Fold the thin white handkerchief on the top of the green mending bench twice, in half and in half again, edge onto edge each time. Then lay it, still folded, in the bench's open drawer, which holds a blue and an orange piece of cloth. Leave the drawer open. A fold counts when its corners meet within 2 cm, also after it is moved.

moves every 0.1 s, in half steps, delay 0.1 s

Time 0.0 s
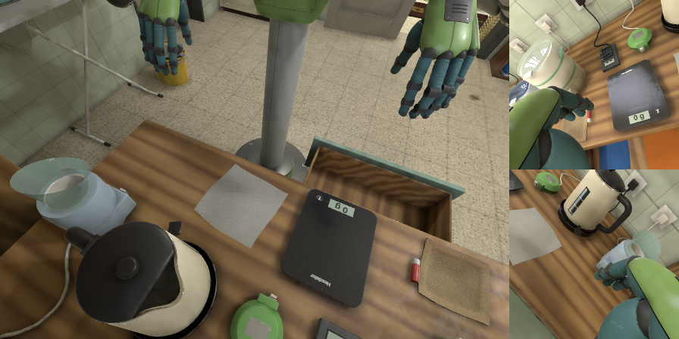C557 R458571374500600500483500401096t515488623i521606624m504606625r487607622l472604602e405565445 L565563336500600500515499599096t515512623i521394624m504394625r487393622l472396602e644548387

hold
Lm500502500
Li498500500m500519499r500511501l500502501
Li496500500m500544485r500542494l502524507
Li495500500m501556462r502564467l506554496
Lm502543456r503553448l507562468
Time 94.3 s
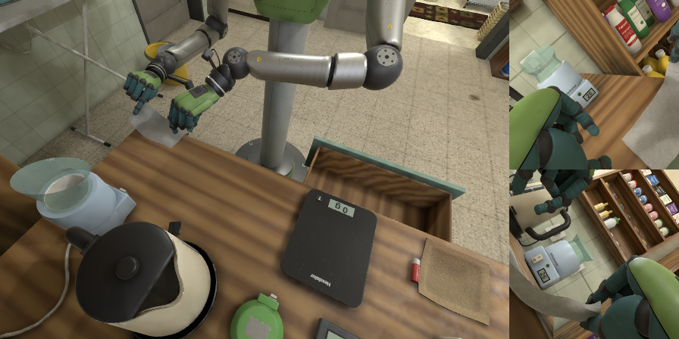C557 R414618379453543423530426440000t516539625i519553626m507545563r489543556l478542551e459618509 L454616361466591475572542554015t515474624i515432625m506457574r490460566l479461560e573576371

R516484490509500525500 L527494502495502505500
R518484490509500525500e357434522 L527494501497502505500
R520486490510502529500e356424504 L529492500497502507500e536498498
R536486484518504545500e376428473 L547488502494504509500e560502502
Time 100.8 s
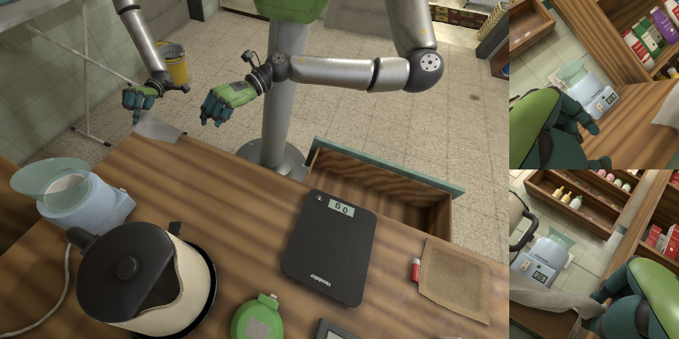C557 R409629380480540411489408461000t514540625i519552626m507545563r489543556l478542551e395565474 L473611362452582468568557545015t515475624i515432625m506457574r490460566l479461560e598579373

L485522526490494512500t501510500i500490500e487548527
L476534542486490519500t500511500i499489500
L470542551481488525500i500492500
L467548558477486527500i500497500e464596581
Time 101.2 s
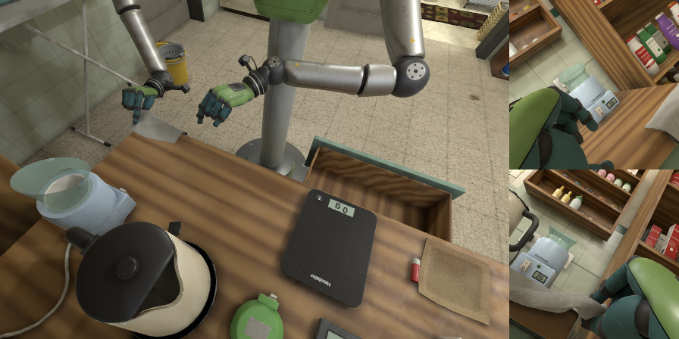C557 R409629380480540411490409461000t514540625i519552626m507545563r489543556l478542551e395565474 L469616368446573459559568544029t515484625i515422625m506457574r490460566l479461560e593594383

L467550556477484527500t500501500e457580579
L461552547477486527500e446566573
L454556534477486525500e430552568
L450554513476484523500e417534554
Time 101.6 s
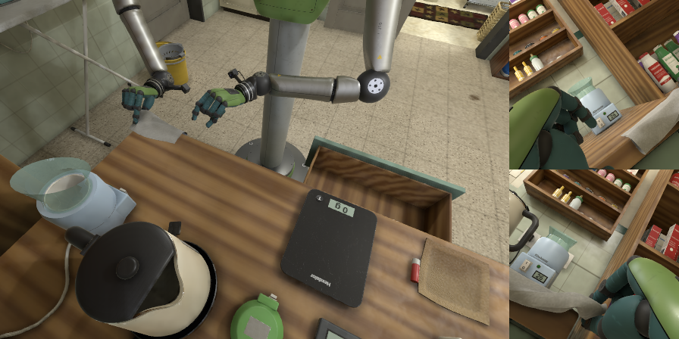C557 R409628380480540411490408461000t514540625i519552626m507545563r489543556l478542551e395565474 L460626378438553442539585536032t515486624i515421625m506457574r490460566l479461560e581608399

L446548497480486521500
L453528481488492513500
L463512471
L475504468
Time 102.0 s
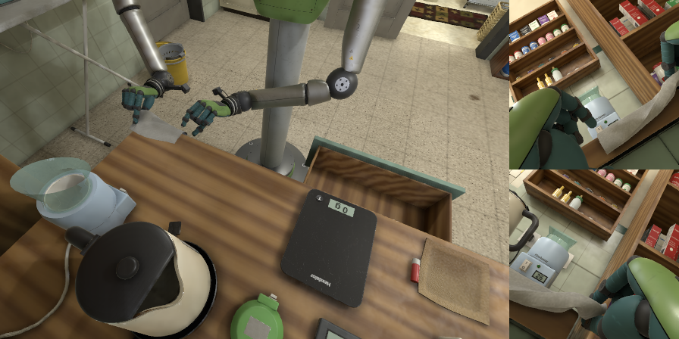C557 R409628380480540411490409461000t514540625i519552626m507545563r489543556l478542551e395565474 L449634377437537432525593528032t515486624i515421625m506457574r490460566l479461560e566610405

L483500477
L491500488
hold
hold
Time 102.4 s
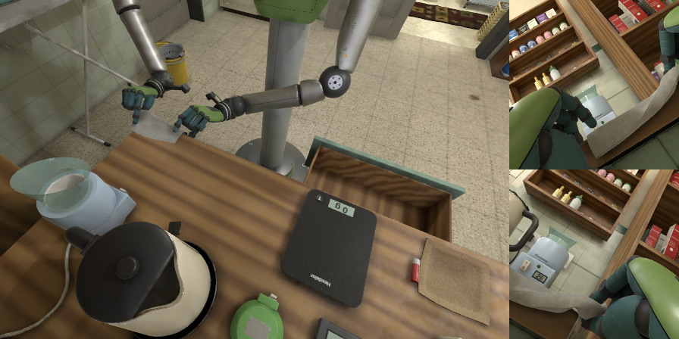C557 R409628380480540411490408461000t514540625i519552626m507545563r489543556l478542551e395565474 L446634373437538432525593528032t515486624i515421625m506457574r490460566l479461560e563609404

hold
L496494501t500497500i500502500
L490488500t500493499i500507499m500500498r500499498l500499499
L492486502t500499500i500501500m500499500r500499500l501500500
L501488506t500495500i500504500m500500499r500500499
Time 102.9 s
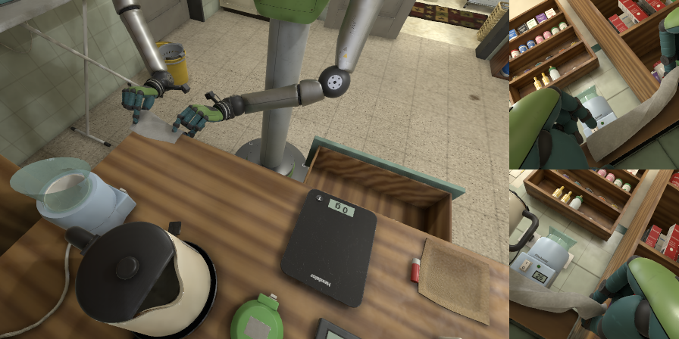C557 R409628380480540411490408461000t514540625i519552626m507545563r489543556l478542551e395565474 L445632373437538432525593528026t515482624i515425625m506457573r490460565l478461559e562609404

L506488507t500499500i500501500m500500501r500500501l500500501
L504486509t500498500i500503500
L504488509t500494499i500507499m500500499r500500499l500500498
L504490507t500501500i499500500m500500501r500500501l501500500
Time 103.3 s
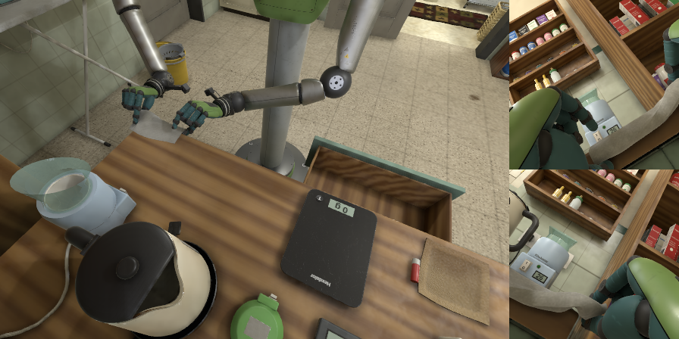C557 R409628380480540411490408461000t514540625i519552626m507545563r489543556l478542551e395565474 L446629374437538432525593528024t515480624i515426625m506457574r490460566l478461560e564609404

L503494504498500500500t500496500i500503500m501500500r500500499
Lt500500501i500500501m500500501r500500501l500500501
Lt500497500i500503500
Lt500501500i499500500
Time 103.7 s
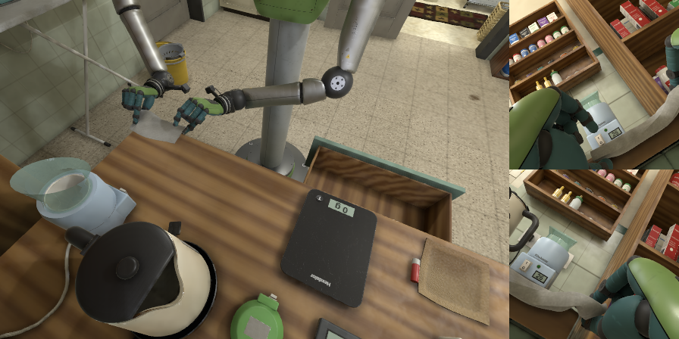C557 R409628380480540411490408461000t514540625i519552626m507545563r489543556l478542551e395565474 L446628375437537432525593528019t515477625i515429626m506457574r490460566l479461560e565609404

Lt500497500i500503500
L500502502t500496500i500505500
L500504502
L502506502t500495500i500506500
L502506502t500496500i500505500
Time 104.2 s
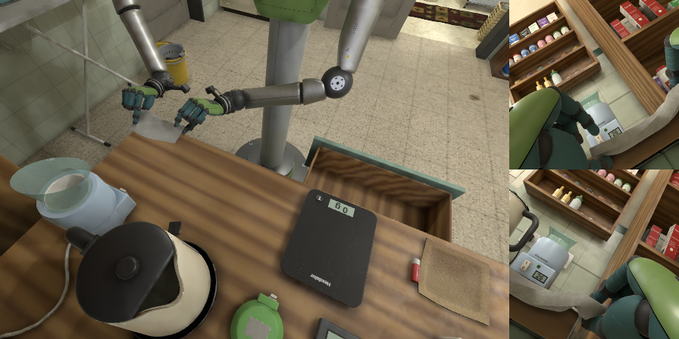C557 R409628380480540411490408461000t514540625i519552626m507545563r489543556l478542551e395565474 L446629375437537432525593528013t515473624i515434625m506457574r490460566l479461560e565609404

L502506502t500496500i501505500
L500506502t500496500i501506500
L500506502t500496500i501506500
L502506502t500496500i500505500
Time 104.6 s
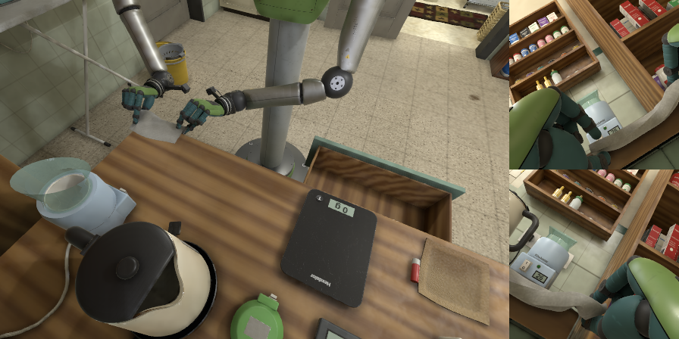C557 R409628380480540411490408461000t514540625i519552626m507545563r489543556l478542551e395565474 L447630376437537432525593527005t515468624i516440626m506457574r490460566l479461560e565610405

L502506502t499496500i500506500
L502506502t499496500i500506500
Lt500495500i501506499
Lt500495500i501507498
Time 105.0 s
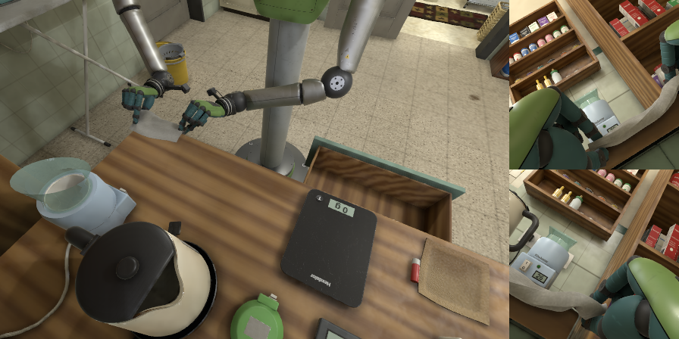C557 R409628380480540411490408461000t514540625i519552626m507545563r489543556l478542551e395565474 L447631376437537432525593528000t515464624i516446626m506457574r490460566l479461560e565610405

Lt500495500i501506498
Lt500494500i501505499
Lt500492499
Lt501493498
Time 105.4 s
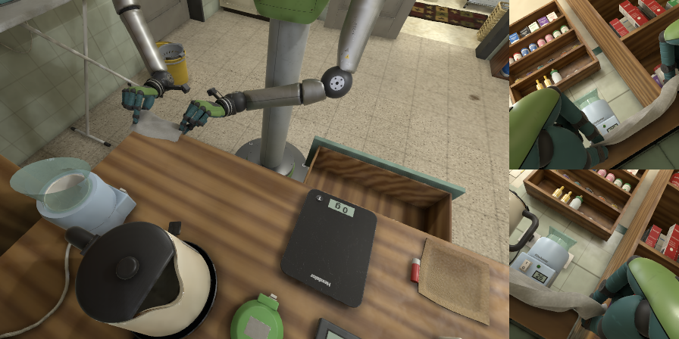C557 R409628380480540411490408461000t514540625i519552626m507545563r489543556l478542551e395565474 L447631376437537432525593528000t515462626i517447626m506457574r490460566l479461560e565610405

Lt501489496i501511496m500500498r500500498l500500498
Lt501485494i502515494m500500497r500500497l501500497
Lm500500497
Lm500500497r500500497l501499497
Lm500500497r500500497
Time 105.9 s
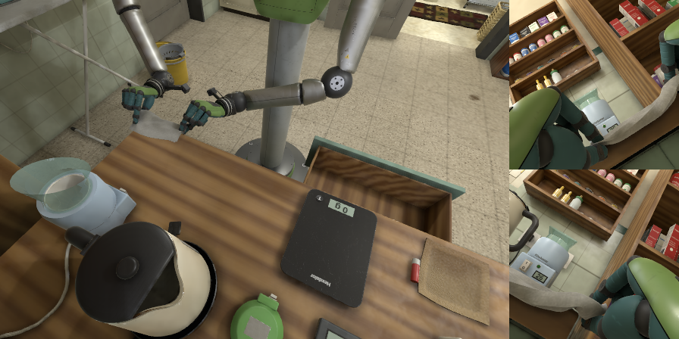C557 R409628380480540411490408461000t514540625i519552626m507545563r489543556l478542551e395565474 L447631376437537432525593528000t515461625i516447626m506457571r490460563l479461557e565610405

Lm500500497l500500498
Lm500500497r500500497l500500498
Lm500500497l500500498
L498494498504498497500m500500497r500499497l500499498
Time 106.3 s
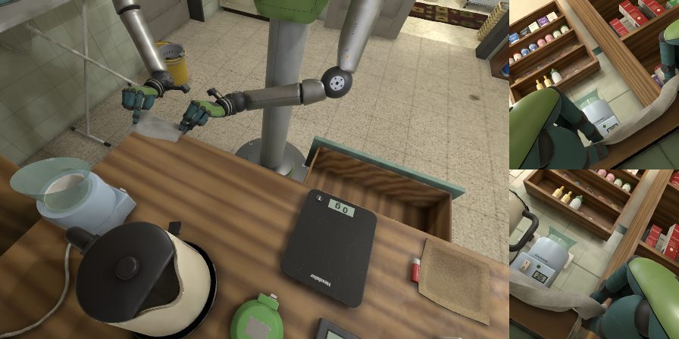C557 R409628380480540411490408461000t514540625i519552626m507545563r489543556l478542551e395565474 L447631376437537432525593528000t515461625i516447626m506456567r490460560l479460554e565610405

L495484497509498492500m500500497r500499497l500499498
L493472495516498487500l500499498
L492462491521496481500m500499498r499499498e506496491
L489458486524496479500l500499499
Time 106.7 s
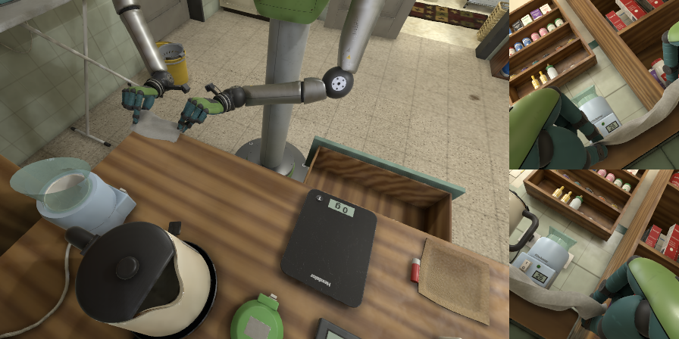C557 R409628380480540411490408461000t514540625i519552626m507545563r489543556l478542551e395565474 L446627375442548434531588536000t515461625i516447626m506456564r490459557l478459552e566610404

L485460479528498478500m500499499r499499499
L480464474530500477500r500498499
L477468470530500475500
L482478475524500479500
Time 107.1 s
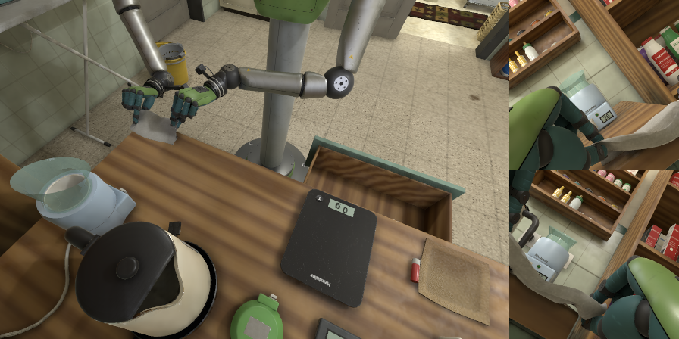C557 R409628380480540411490408461000t514540625i519552626m507545563r489543556l478542551e395565474 L443620370453570446545572553000t515461625i516447626m506455563r490457556l478458551e562606400

L488488482521500481500
L497502495
L508514509498500500500e508504500
L513520514493500506500
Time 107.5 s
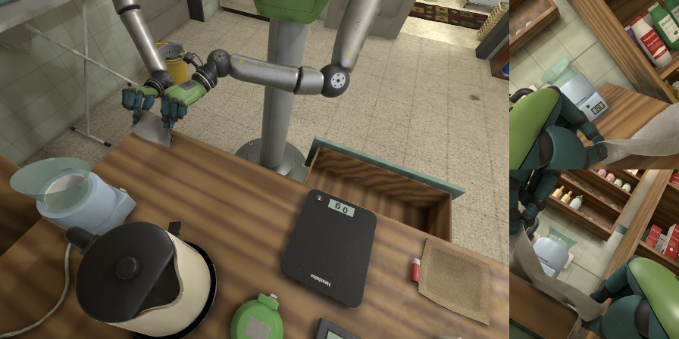C557 R409629380480540411489409461000t514540625i519552626m507545563r489543556l478542551e395565474 L441619368461580454552560561000t515461625i516447626m506455563r490457556l478458551e560604398

L509514512493500506500
L504508507
L503504504498500502500
L502502500
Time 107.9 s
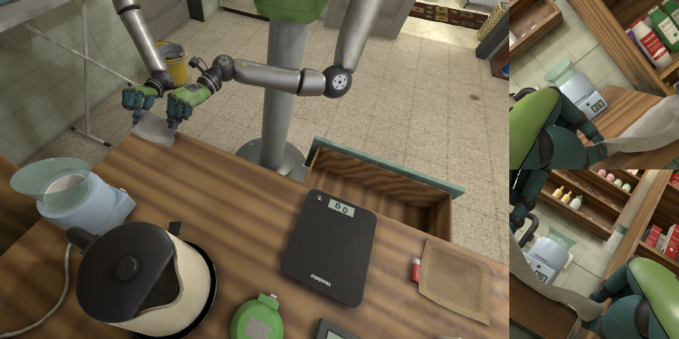C557 R409628380480540411490408461000t514540625i519552626m507545563r489543556l478542551e395565474 L443621370459577451550564558000t515461625i516447626m506455563r490457556l478458551e562606400

hold
hold
L500502500498500502500
L502508502493500506500
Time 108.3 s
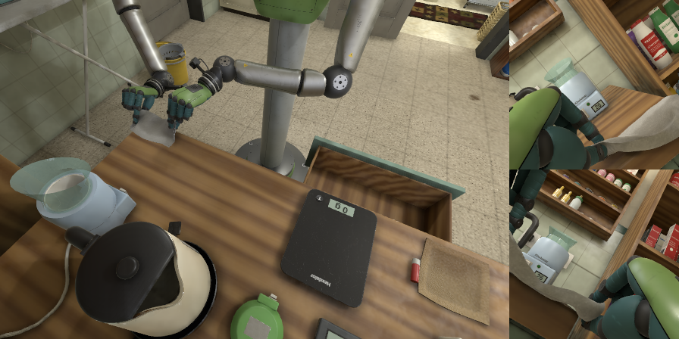C557 R409628380480540411490408461000t514540625i519552626m507545563r489543556l478542551e395565474 L443621370458576451549565558000t515461625i516447626m506455563r490457556l478458551e562606400

L505514505486500511500
L506516509481500514500
Rt502511496i500488495m500500501r500499501l500500501 L508520511479500517500
Rt501504498i498496498m500499505l501499503 L506520509477500519500e509510514
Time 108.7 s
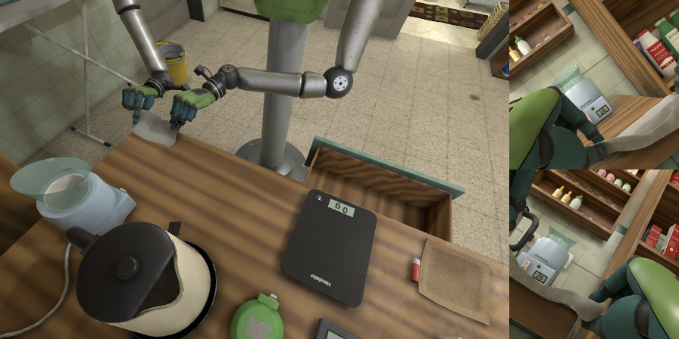C557 R409628380480540411490408461000t514540625i519552626m507545563r490543556l478542551e395565474 L444624371451564441542577549000t515461625i516447626m506455563r490457556l478458551e565609404

R500502500t501498499i498503499m500501507r501496506l501498507 L506518509479500519500e502506510
R500504500t501491500i497511500m500499509r500498509l501498505 L504514509483500516500
R500508500t502483500i497518499m500499507 L504512507488500511500
R498510500t501479500i497521500l500500502 L503512505491500508500
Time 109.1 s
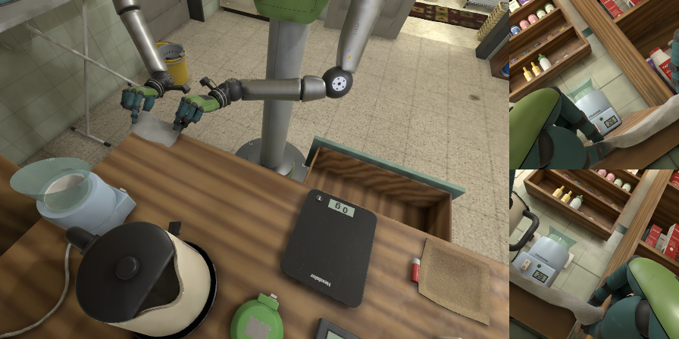C557 R409629380480540411490408461001t515535624i517558625m507544571r490540563l478539556e395565474 L445626372444551434533586539000t514460625i516446626m506455563r490457556l478458551e565610405

R498508502504500499500t500482500i498518500r500500502 L503510504
R503504504508500498500i500511500 L500508502498500500500
R504502507513500495500l501500502
R504502509517500494500
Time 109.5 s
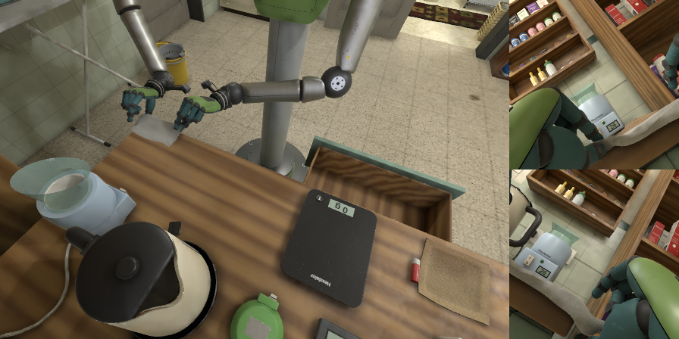C557 R409631381481546413488411456031t515515625i515579625m507543574r490540566l478540558e394564475 L445627373442546433530589535000t514459624i516445626m506455563r490457556l478458551e565610406

R502500512520500496500
R504500511522498495500
R504500509517498494500
R504502507513500495500
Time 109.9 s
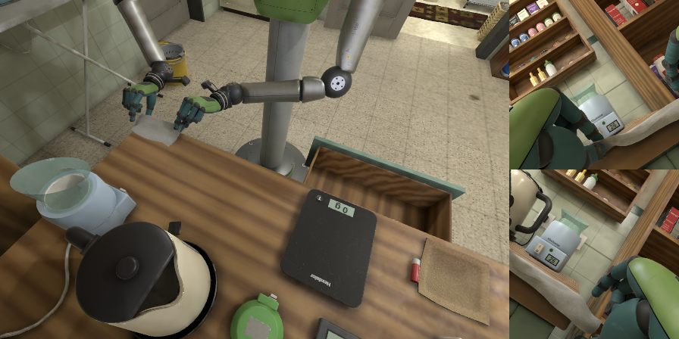C557 R410631384483558420485419444032t515514625i515580625m507543574r490540566l479539559e392559480 L445627373442546433530589535000t514459624i516445626m506455563r490457556l478458551e565610406

R501502504510500498500
hold
R500500500500500500500
hold
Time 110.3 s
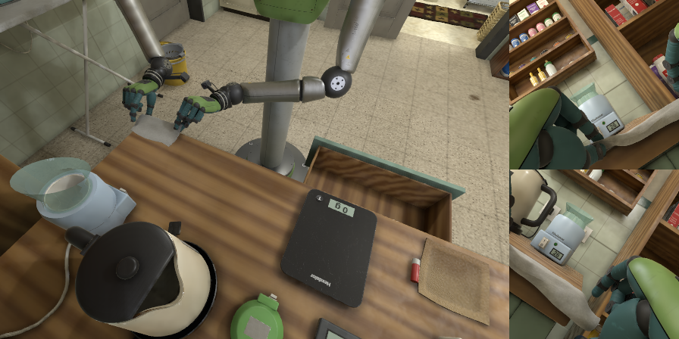C557 R410632384484562423484421440032t515514625i515580625m507543574r490540566l479539559e392558481 L445627373442546433530589535000t514459624i516445626m506455563r490457556l478458551e565610406

Rt500502500
Rt500507500i500494500
Ri500489500 L502500500
R502500500 L502498502
Rt500504500i500496500 L500496502t502488496i503514495
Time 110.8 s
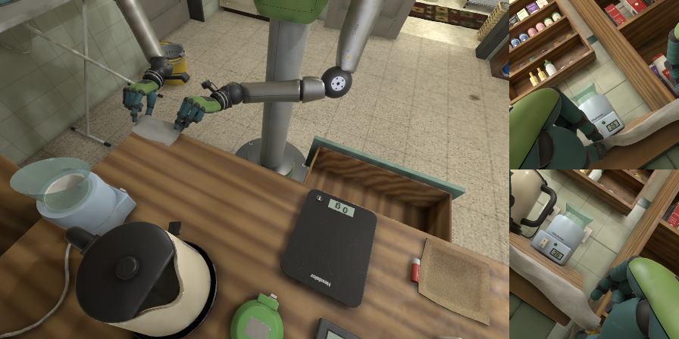C557 R410632384484562423484421440022t515520625i515571625m507543574r490540566l479539559e392558481 L445627374443547433530589535000t514459624i516445626m506455563r490457556l478458551e565610406

R502498502t500504500i500497500 L500496502
Rt500504500 Li503515495
Rt500503499i500496499
R502500500t501508498i501491498m500500497r500500498l500500498 Lt501487496
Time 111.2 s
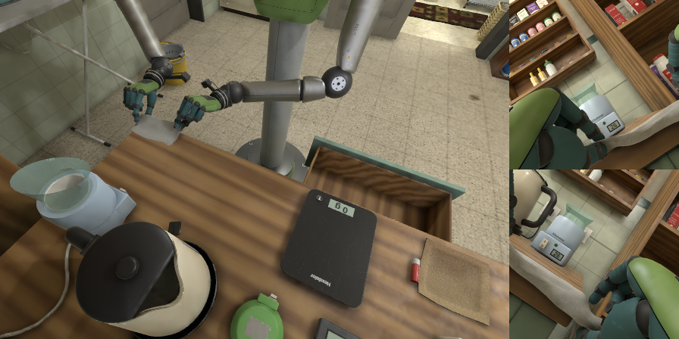C557 R411631385484562423484421441016t515524624i515568625m507543574r490540566l479539559e392558481 L446627374443547433530588536000t515460625i518446626m506455563r490457556l478458551e565610406

Rt500502500i500499500m499500500r500501500l500499500
Rt500505499i500497499m500500499r500500499l500500499 Li501515494
Rt499497501i499505501m500500502r500500501l500500501 Lt501486495
Li501516494
hold
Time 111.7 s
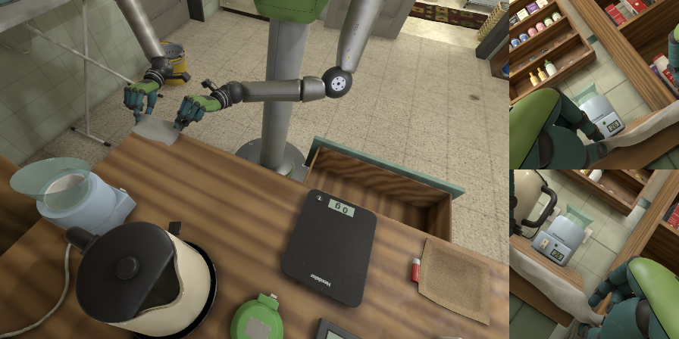C557 R411631385484562423484421441013t515527624i515567625m507543574r490540566l478539559e392558481 L446626374443547433530588536000t515459625i517445626m506455563r490457556l478458551e565610406

Rt500498500
hold
Rt500504500i500498500
R500502502t500505500i500496500
R503504504
Rt500504500i500496500
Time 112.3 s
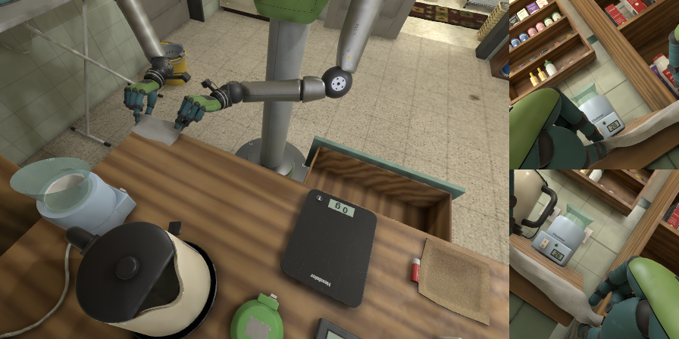C557 R411632385484562423484421441010t515530624i515565625m507543574r490540566l478539559e392558481 L446626374443547433530588536000t514460625i516446626m506455563r490457556l478458551e565610406

Rt500504500i500496500
R502498500i500496500
R502496500t500504500i500496500
R500492500t500504500i500496500
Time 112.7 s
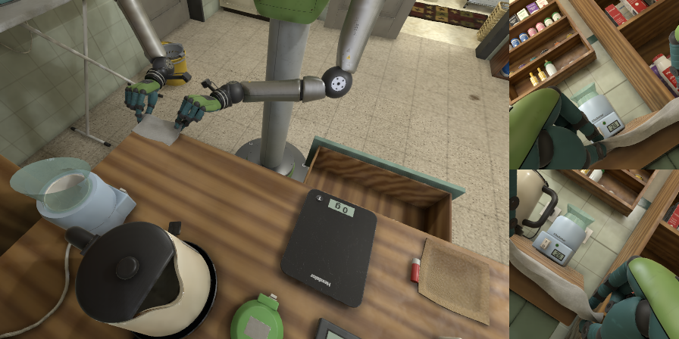C557 R412632385484562423484421441003t515534624i515561625m507543574r490540566l478539559e392558481 L446626374443547433530588536000t514460625i516446626m506455563r490457556l478458551e565610406

R500490500t500504500i500496500
R500490500t500504500i500496500e498490498
R500488500t500504500i500495500
R500492500t500504500i501495500
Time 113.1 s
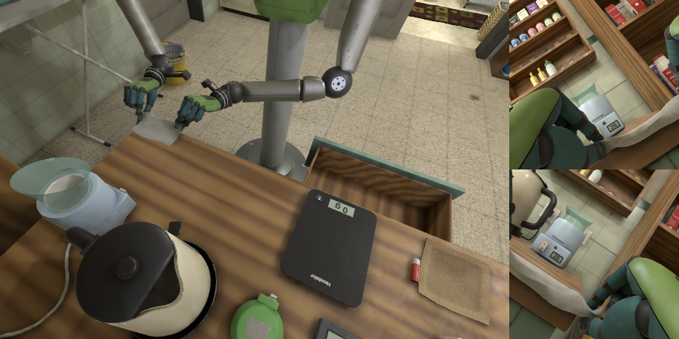C557 R412629385484561423484421441000t515538624i516556626m507543574r490540566l478539559e391556482 L446626374443547433530588536000t514460625i516446626m506455563r490457556l478458551e565610406

R498496500t500504500i501495500
Rt500505500i501494499
Rt500506500i501494499
Rt500507499i501493498
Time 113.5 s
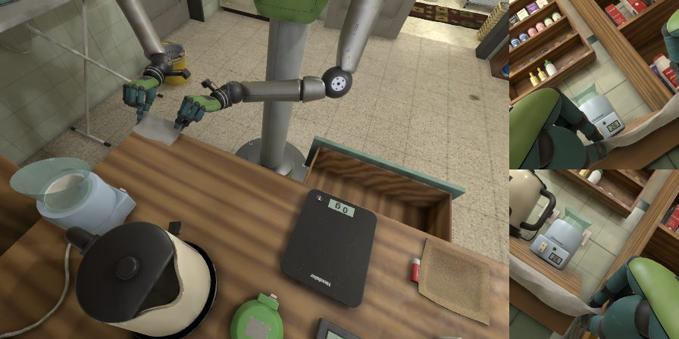C557 R412629385484562423484421441000t515539626i516554626m507543574r490540566l478539559e391556482 L446626374443547433530588536000t514460625i516446626m506455563r490457556l478458551e565610406

R500500500t501506498
Rt501511496i501489496m500500498r500500498l501500499
Rt501516494i502485495m500500497r500500497l501500497
Rt502517494m500500497
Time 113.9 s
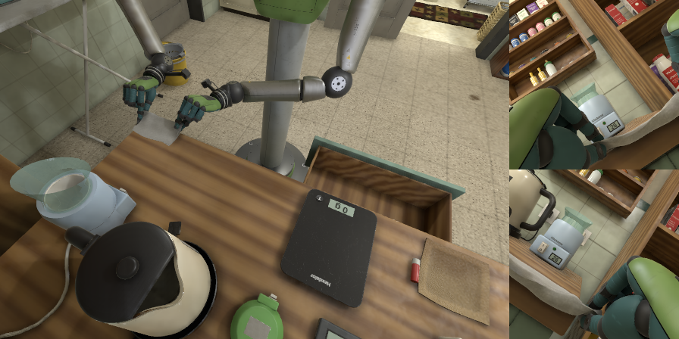C557 R412629385484562423484421441000t515538626i516552626m507543573r490540565l479539558e391556482 L446626374443547433530588536000t514460625i516446626m506455563r490457556l478458551e565610406

Rm500500497r500500497
Rm500500497r500500497l501500498 L499498496
Rm500500497l501500498 L497494495
Rm500500497r500500497l500500498 L496492493
